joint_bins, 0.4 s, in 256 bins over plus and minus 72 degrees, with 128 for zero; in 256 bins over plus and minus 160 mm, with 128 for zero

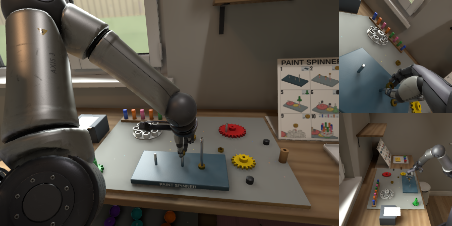R joints 140 -6 -65 138 -70 50 70, 313 -406 84, 3 4 -100, 85 -52 0, 13, tips 13 24 105, 20 50 105, 6 49 105, -8 35 48. Torso joints 693. Base. Camera -146 -245 435, 87 -25 -43, -30 -95 -6

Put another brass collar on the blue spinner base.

126 130 130 128 132 129 125 0 128 128 128 128 128 128 128 128 128 128 128 128 128 128 128 128
